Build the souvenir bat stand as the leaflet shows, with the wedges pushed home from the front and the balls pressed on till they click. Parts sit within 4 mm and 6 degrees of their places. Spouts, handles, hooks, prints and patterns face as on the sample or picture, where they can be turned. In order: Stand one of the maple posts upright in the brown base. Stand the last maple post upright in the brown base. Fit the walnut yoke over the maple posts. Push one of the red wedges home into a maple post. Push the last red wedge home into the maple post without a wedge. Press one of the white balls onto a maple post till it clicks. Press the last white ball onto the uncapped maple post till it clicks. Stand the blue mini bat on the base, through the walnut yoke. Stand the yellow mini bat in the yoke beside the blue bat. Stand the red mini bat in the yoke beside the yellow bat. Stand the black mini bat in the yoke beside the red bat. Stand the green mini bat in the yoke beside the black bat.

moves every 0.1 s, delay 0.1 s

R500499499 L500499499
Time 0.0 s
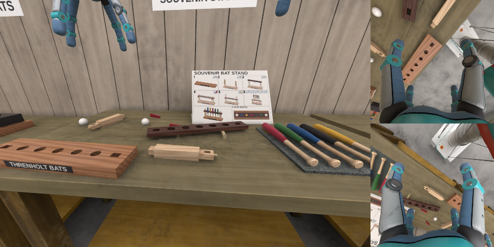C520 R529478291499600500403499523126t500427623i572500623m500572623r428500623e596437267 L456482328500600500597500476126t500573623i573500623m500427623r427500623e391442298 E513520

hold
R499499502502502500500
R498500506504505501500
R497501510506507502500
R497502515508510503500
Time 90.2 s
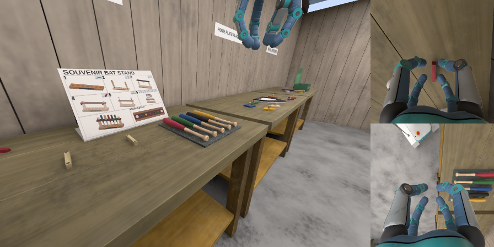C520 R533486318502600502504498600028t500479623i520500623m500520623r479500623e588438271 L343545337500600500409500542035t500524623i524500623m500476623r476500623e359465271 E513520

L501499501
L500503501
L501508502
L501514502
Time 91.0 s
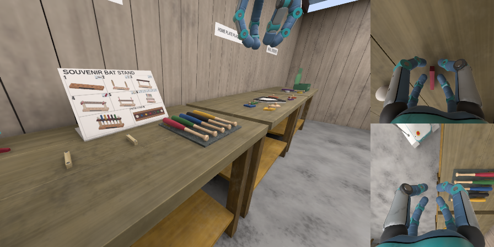C520 R533486318502600502504498600028t500479623i520500623m500520623r479500623e588438271 L344553339500600500409500542035t500524623i524500623m500476623r476500623e361469274 E513520

hold
L500499499
hold
Lt500495500i497500500m500504500r504500500
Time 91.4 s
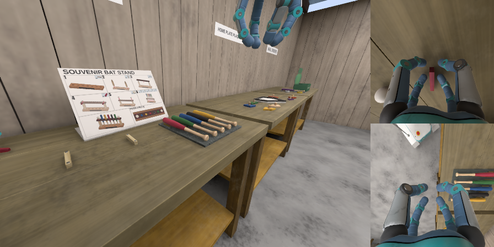C520 R533485318502600502504498600028t500479623i520500623m500520623r479500623e588438271 L344553339500600500410501543035t500524623i524500623m500476623r476500623e361469275 E513520

Lt500488500i489500500m500511500r512500500
Lt500488500i489500500m500512500r512500500
Li488500500m500512500r512500500
Lt500495500i495500500m500506500r506500500
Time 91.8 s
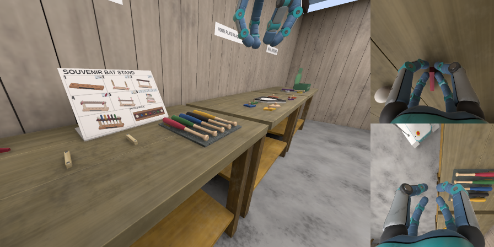C520 R533485318502600502504498600028t500479623i520500623m500520623r479500623e588438271 L344553339500600500410501543016t500514624i516500623m500484623r485500624e361469275 E513520

Lt500497500i495500500m500500499r501500500
R500499499 Lt500496498i496500497m500507496r507500496
Lt500494496i491500495m500512494r512500493
Li493500495
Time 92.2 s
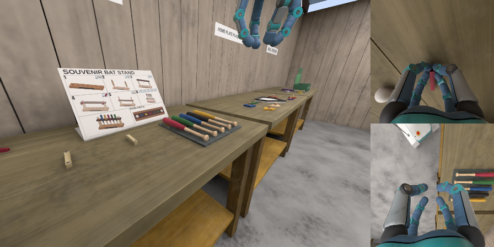C520 R533486318502600502504498600028t500479623i520500623m500520623r479500623e588438271 L344553339500600500410501543010t500510623i510500622m500486623r487500624e361469275 E513520

Lt500494496i493500495m500513493r513500493
Li492500496m500514493r513500493
Lt500494496i491500495m500516491r515500492
Lt500493496m500517491r516500491
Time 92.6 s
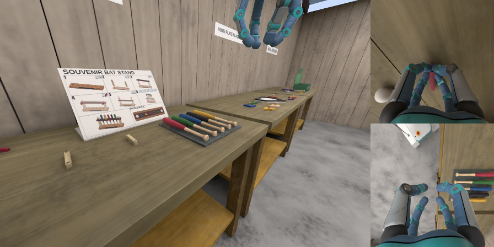C520 R533486318502600502504498600028t500479623i520500623m500520623r479500623e588438271 L344553339500600500410501543008t500508621i509500621m500487623r488500623e361469275 E513520

L500497499i491500494
L500490499
L501481500i491500495m500517490
L510469503
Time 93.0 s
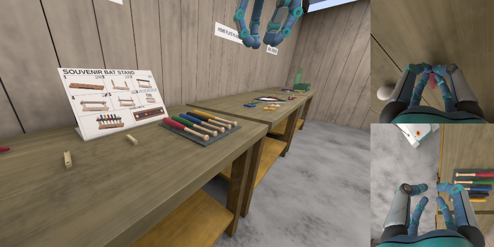C520 R533486318502600502504498600028t500479623i520500623m500520623r479500623e588438271 L344549339500600500410501543008t500508621i508500620m500487623r488500623e361467273 E513520

L521462507
L536468511
L547479515500499499500
L553485517
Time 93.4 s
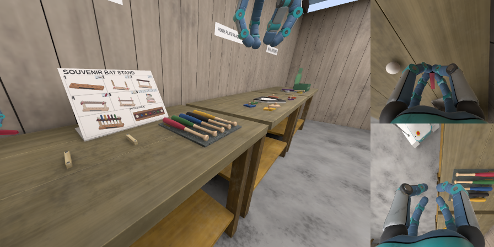C520 R533486318502600502504498600028t500479623i520500623m500520623r479500623e588438271 L356537342500600500410500543008t500508621i508500620m500487623r488500623e361463272 E513520

L554485517
L553484517
L552485517t500494497i492500496m499518490r517500490
L552486517
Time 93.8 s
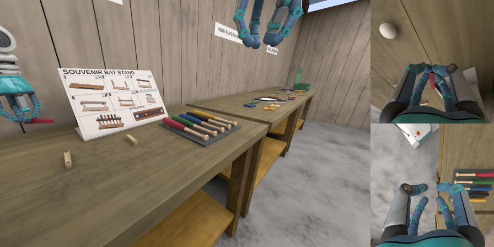C520 R533486318502600502504498600028t500479623i520500623m500520623r479500623e588438271 L382530351501600499409501542008t500508621i508500621m500487623r488500623e366463281 E513520

L548486515e517497522
L537488511e514498517
L523492507e509500510
L510497502
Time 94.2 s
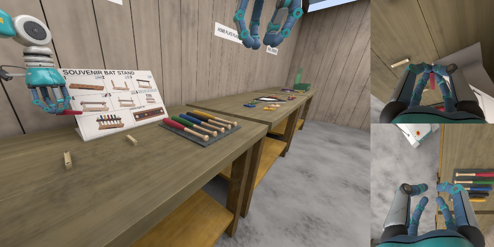C520 R533486318502600502504498600028t500479623i520500623m500520623r479500623e588438271 L398526356501600499409501542008t500508621i508500621m500487623r488500623e371463287 E513520

L503498500
hold
hold
Li493499496m499518489 B500500503
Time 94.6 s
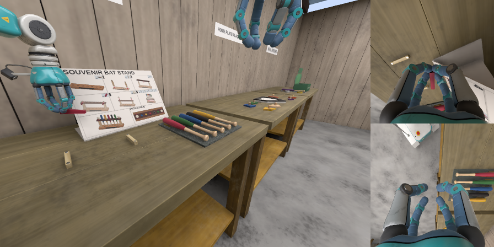C520 R533486318502600502504498600028t500479623i520500623m500520623r479500623e588438271 L399525356501600499409501542008t500508621i508500621m500487623r488500623e372462289 E513520

B498500512
B495500526
L498498497 B492500539
R498498498 L498498497i493499496m499519489r517499490 B490502549
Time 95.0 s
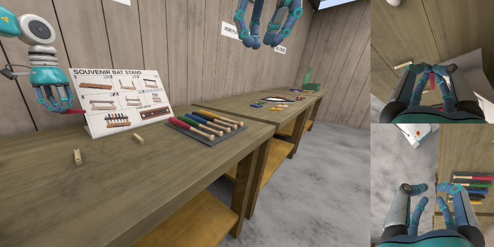C520 R533486318502600502504498600028t500479623i520500623m500520623r479500623e588438271 L399525356501600499409501542008t500508621i508500621m500487623r488500623e372462289 E513520

Li493499496m499519489r517499490 B488503558
R500499501 Li493499496m499519489r517499490 B487505568
L499499499i493499496m499519489r517499490 B486506576
L499499499i493499497m499519489 B486508581
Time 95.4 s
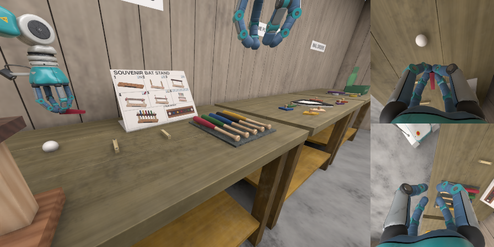C520 R533486318502600502504498600028t500479623i520500623m500520623r479500623e589438270 L399525356501600499409501542008t500508621i508500621m500487623r488500623e374463292 E513520

R500499500 L499499500i493499497m499519489 B486510586
Li493499497m499519489 B486512588
Li493499496m499519489r517499490 B487514585
R500499500 Lt500494497i493499496m498519489r517499491 B488516579
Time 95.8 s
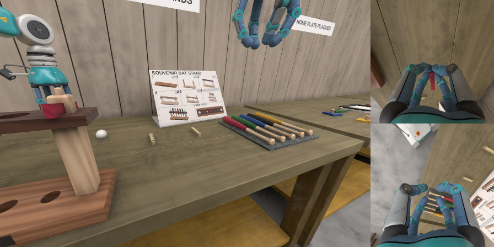C520 R533486318502600502504498600028t500479623i520500623m500520623r479500623e587438271 L399525356501600499409501542008t500508621i508500621m500487623r488500623e372463289 E513520

Lt500495497i493499496m498519489r516499491 B490518566
Li494499497m498519489r516499491 B492520553
R501499500 L501499500i494499497m498518489r516499491 B494522537
R501499500 L502499501i494499497m498518489r516499491 B496524518
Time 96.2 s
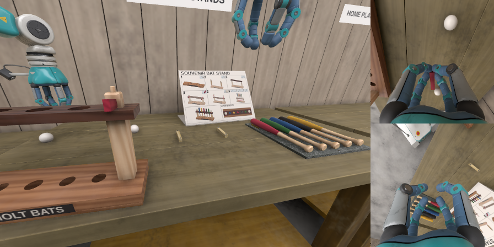C520 R533486318502600502504498600028t500479623i520500623m500520623r479500623e587438271 L399526356501600499409501542008t500508621i508500621m500487623r488500623e372462289 E513520

Li494499496m498519488r517499490 B498525512
L500498500i494499496m498519488r517499490 B498526512
R499498498 Li494499496m498519488r517499490 B497527515
Li494499497m498519488r517499490 B497527526
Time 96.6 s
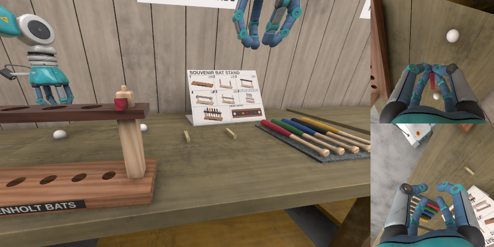C520 R533486318502600502504498600028t500479623i520500623m500520623r479500623e588438270 L399526356501600499409501542008t500508621i508500621m500487623r488500623e372462289 E513520

L499498498i494499497m498519488r517499490 B497528538
L498499499i494499497m498519488r517499490 B497529543
R500500501 Li494499497m498519488r517499490 B497531548
Li494499497m498519488r517499490 B498533554
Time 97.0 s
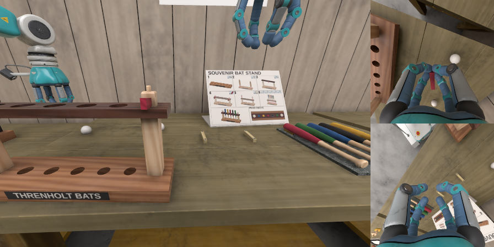C520 R533486318502600502504498600028t500479623i520500623m500520623r479500623e589438269 L399525356501600499409501542008t500508621i509500621m500487623r488500623e374463292 E513520

L499499499i494499497m498519488r517499490 B498535556
Li494499497m498519488r517499490 B498538555
R500499500 L501499500i494499497m498520488r517499490 B498540560
Li494499497m498520488r517499490 B498543563
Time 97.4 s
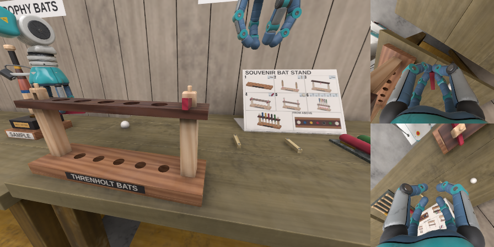C520 R533486318502600502504498600028t500479623i520500623m500520623r479500623e589438268 L399525356501600499409501542008t500508621i509500621m500487623r488500623e374463293 E513520

Li494499497m498520488r517499490 B498546559
Li494499497m498520488r517499490 B498549558
Li494499498m498520488r517499490 B499552561
Li494499498m498520488r517499490 B500555567
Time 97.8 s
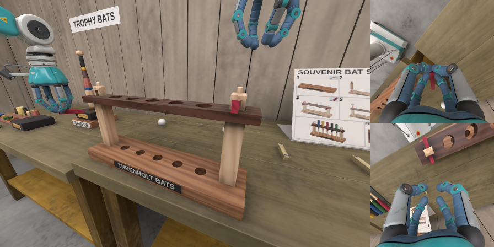C520 R533486318502600502504498600028t500479623i520500623m500520623r479500623e588438269 L399525356501600499409501542008t500508621i509500621m500487623r488500623e373463291 E513520

L498499500i494499497m498520487 B502557572
Li494499497m498520488r517499490 B504560573
R499499500 Li494499497m498520488r517499490 B508562565
Li494499497m498520488r517499490 B509565550
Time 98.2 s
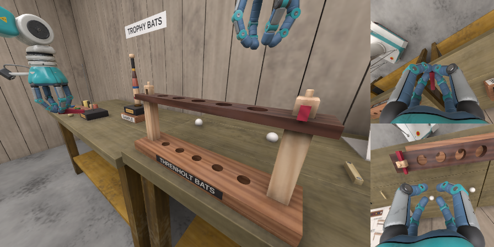C520 R533486318502600502504498600028t500479623i520500623m500520623r479500623e589438268 L398525356501600500409501542008t500508621i508500621m500487623r488500623e374463292 E513520

Li494499497m498520488r518499490 B508567543
Li494499497m498520488r518499490 B508569536
L500499500i494499497m498520488r518499490 B507571528
Li494499497m498520488r518499490 B506572523
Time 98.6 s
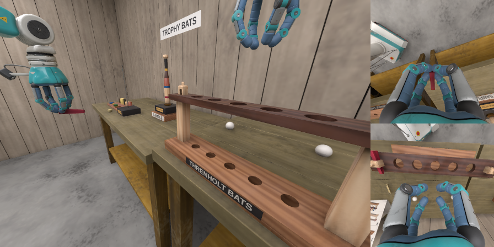C520 R533486318502600502504498600028t500479623i520500623m500520623r479500623e588438269 L399525356501600500409501542008t500508621i508500621m500487623r488500623e373463291 E513520

Li494499497m498520488r518499490 B505574515
L500498500i494499497m498520488r518499490 B504575507
Li494499497m498520488r518499490 B504576500
R501499500 Li494499497m498520488r518499490 B505576495
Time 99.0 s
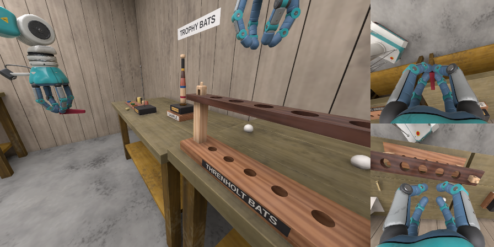C520 R533486318502600502504498600028t500479623i520500623m500520623r479500623e588438271 L399525356501600499409501542008t500508621i508500621m500487623r488500623e373463290 E513520

R500500501 Lt499495498i494499497m498520488 B500500498
Lt499495498i494499497m498520488 B499501485
Li494499497m498520487r518499489 B500502475
R502496499 L504498499t499495497i494499497m498520487r518499489
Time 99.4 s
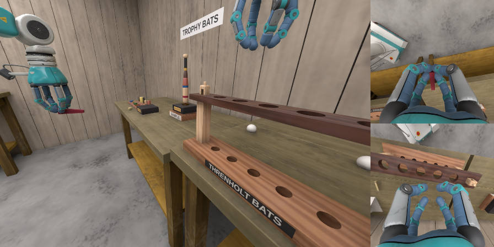C520 R533485318502600502504498600028t500479623i520500623m500520623r479500623e588438272 L399525356501600500409501542008t500508622i509500621m500487623r488500623e373463289 E513520

Lt499495497i494499497m498520487r518499489
Lt499495497i494499497m498520487r518499489
Lt499495497i494499497m498520487r518499489
Lt499495497i495499497m498520487r518499489
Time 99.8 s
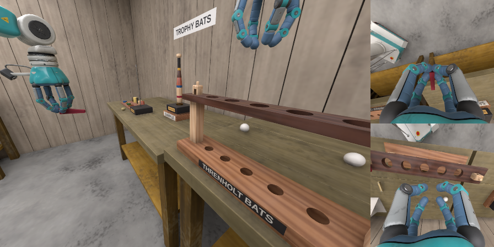C520 R533486318502600502504498600028t500479623i520500623m500520623r479500623e587438271 L399525356501600499409501542008t500508622i509500621m500487623r488500623e372463289 E513520

Li495499497m498520487r518499489
Li494499497m498520487r518499489
Li494499497m498520487r518499489
Li494499497m498520487r518499489
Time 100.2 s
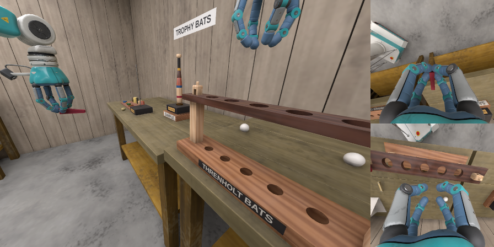C520 R533486318502600502504498600028t500479623i520500623m500520623r479500623e587438271 L399525356501600499409501542008t500508622i509500621m500487622r488500623e372463289 E513520

Li495499497m498520487r518499489 B500500500
Li495499497m498520487r518499489
Li495499497m498520487r518499489
Li495499497m498520487r518499489
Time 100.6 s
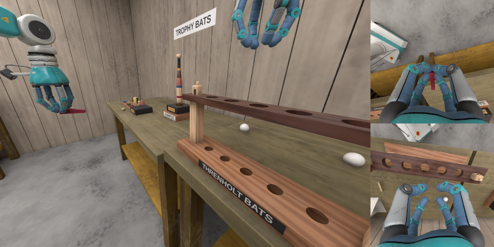C520 R533486318502600502504498600028t500479623i520500623m500520623r479500623e587438271 L399525356501600499409501542008t500508622i509500621m500487622r488500623e372463289 E513520

Li495499498m498520488
Li495499498m498520487r518499489
Li495499498m498520487r518499489 B500500498
Li494499497m498520487r518499489 B500500495
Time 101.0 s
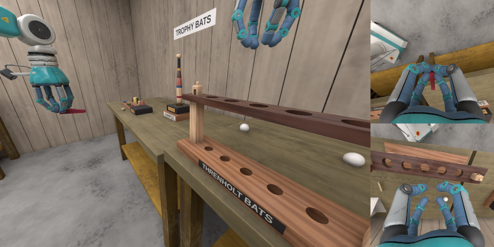C520 R533486318502600502504498600028t500479623i520500623m500520623r479500623e587438271 L399525356501600499409501542008t500508622i509500621m500487622r488500623e372463289 E513520

Li494499497m498520487r518499489 B500500491
Li494499497m498520487r518499489 B500500490
Rt500498500i502500500m500502500r498500500 Lt499496498i495499497m498520487r518499489 B500500500
R496504500500501500500t500490500i511500500m500511500r490500500 L499491498t499496498i495499497m498520487r518499489
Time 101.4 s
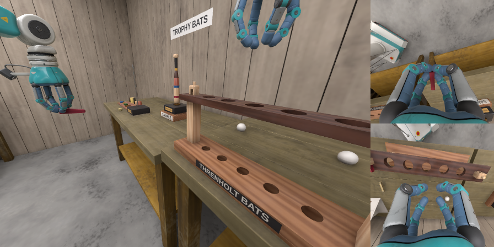C520 R533486318502600502504498600028t500479623i520500623m500521623r479500623e587438271 L399525356501600499409501542008t500508622i509500621m500487622r488500623e372462289 E513520

R490513503500503501500t500482500i519500500m500519500r482500500 L499482498i495499497m498520487r518499489
R483526507499507501500t500476500i525500500m500525500r475500500 L511475495500498500500t499495498i495499498m498520488r518499489
R478538510499510501500t500473500i528500500m500528500r472500500 L529472490500497499500t499495498i495499498m498520487r518499489
R481538508499508501500t500480500i521500500m500521500r479500500 L545476486501496499500t499495498i495499498m498520488r518499489
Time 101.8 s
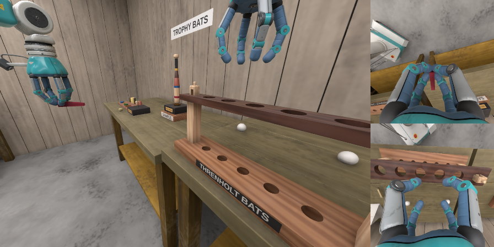C520 R527494321501600500511499599068t500459623i539500623m500540624r460500624e584441273 L402518355501600499409501541008t500509622i509500621m500487622r488500623e372460288 E513520

R490527503500504501500 L554485483501496499500i495499498m499519488r517499490
R497514500500502501500 L559489482501496499500t499496498i496499498m499519489r517499490
R500505500 L560490483501495499500t499496498i496499498m499518489r516499491
L559491483501495498500t499497498i496499498m499518490r516499491e520495517
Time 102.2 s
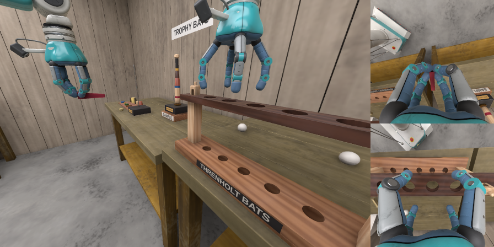C520 R523505322500600500518500598100t500443623i556500623m500556624r444500623e580448277 L426511348502600501406501535008t500509622i509500622m500487623r488500623e375458291 E513520

Ri501500500 L559490482501495498500t499497498i496499498m499517490r515499491e523494518
L559490481500495498500t499497498m499517490r515499491e527495520
L559490482500495498500t499496498i496499498m499518490r516499491
R501499499 L559490483501495499500t499496498m499518489r517499490
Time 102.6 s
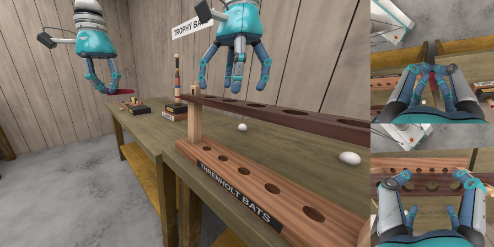C520 R523505323500600500518500598100t500443623i557500623m500556624r444500623e580449277 L455507339504600502404503527008t500509622i509500622m500487623r488500623e389455301 E513520

L559490482501496499500t499496498i495499497m499519489r517499490
L558492484500496498500t499496498m499519489r517499490
L556494487500495498500t499496498m499519489r517499490
L545499495m499519489r517499490
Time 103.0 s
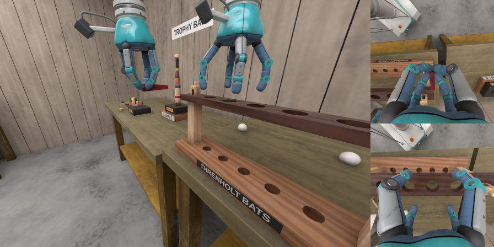C520 R524505322500600500518500598100t500443623i557500623m500556624r444500623e580449277 L477505333505600503402504521008t500509622i509500621m500487623r488500623e402454308 E513520

L529504504m499519489r517499490
L513505506m499519488r517499490
L504502502m499519488r517499490
Lm499519488r517499490
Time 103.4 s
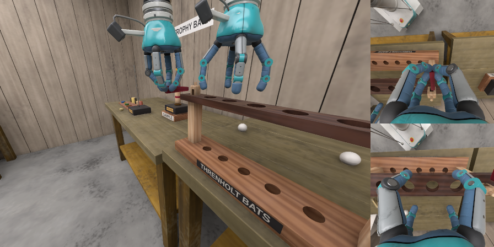C520 R524505322500600500518500598100t500443623i557500623m500556624r444500623e580449277 L488506333505600504402504520008t500509622i509500621m500487623r488500623e415455312 E513520

Lt499495498m499519488
Lm499519488
Lm499519488
Lt499496497m499519488
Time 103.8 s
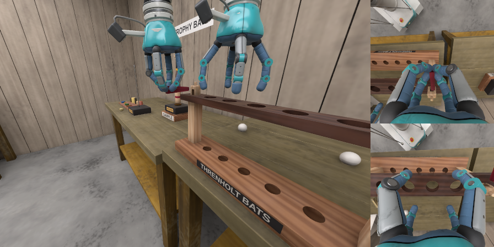C520 R524505322500600500518500598100t500443623i557500623m500556624r444500623e580449277 L489506333505600504402504520008t500509622i509500621m500487622r488500623e415455312 E513520

L499499500i496500498m499518489
Lm499518489r516499490
Lt499496498i495500498m499519488r517499490
Lt499495498m499520488
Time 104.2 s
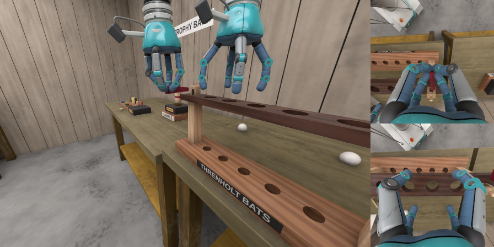C520 R524505322500600500518500598100t500443623i557500623m500556624r444500623e580449277 L488506334505600504402504520008t500509621i509500621m500487622r488500623e415455312 E513520

Lt499495498m499520488r518499490
R500500499 Li494500497m499520487
R499504499501500500500 Lm499520488
R499510499 Li495500497m499519488
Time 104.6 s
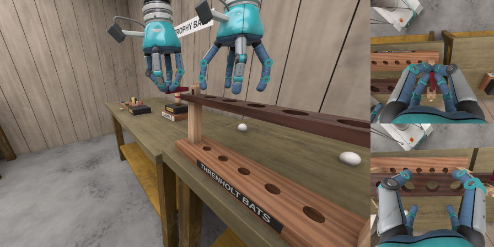C520 R524506322500600500518500598100t500443623i557500623m500556624r444500623e580449277 L488506334505600504402504520008t500509622i509500621m500487622r488500623e415455312 E513520

R499515499 Lt499496498i496500498m499519489r517499490
R499516499 Lt499496498m499519489
R499512499
R500507499
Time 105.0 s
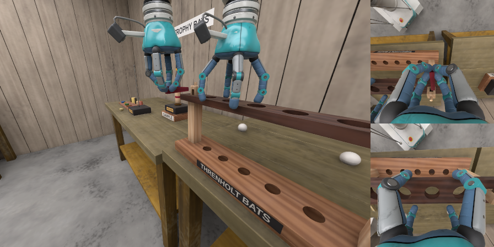C520 R523512322500600500518500598100t500443623i557500623m500556624r444500623e581452278 L488506334505600504402504520008t500509622i509500621m500487623r488500623e415455312 E513520

R500503499
hold
hold
Rt500502500i499500500m500499500r501500500
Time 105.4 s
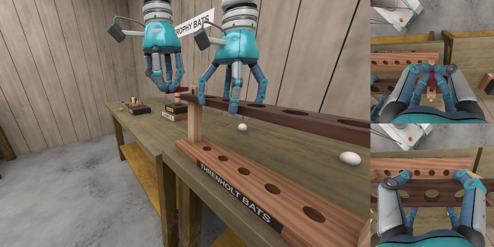C520 R523514322500600500518500598100t500443623i557500623m500556624r444500623e581453278 L488506334505600504402504520008t500509622i509500621m500487623r488500623e415455312 E513520

Rt500505500i496500500m500496500r504500500
hold
Rt500504500i495500500m500496500r504500500
Ri495500500m500496500r504500500
Ri495500500m500496500r504500500
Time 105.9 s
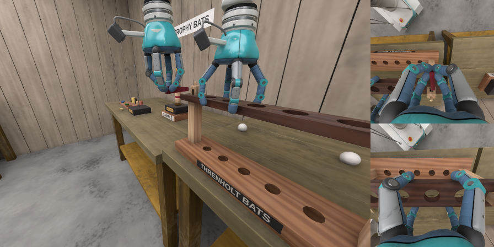C520 R523514322500600500518500598090t500449623i551500623m500551623r449500623e581453278 L488506334505600504402504520008t500509622i509500621m500487623r488500623e415455312 E513520

Rt500502500i495500500m500496500r505500500
Rt500503500i495500500m500496500r499500500
Rt500503500i500500499m500501500r499500500
Rt500503500i501500500m500501500
R500498499t500503500
Rt500499500i497500500m500498500r502500500
Rt500511499i479500498m500480498r519500498 L499498499
Rt500523496i464500492m500464493r535500493
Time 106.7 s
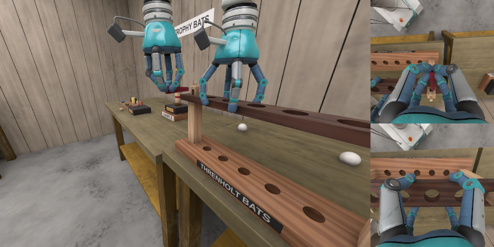C520 R523514322500600500518500598086t500451623i549500623m500551623r449500623e581453278 L488506334505600504402504520008t500509622i509500621m500487623r488500623e415455312 E513520

Rt500530492i458500486m500458487r542500487
Rt500528493r540500488
hold
hold
R500499499 L501499499
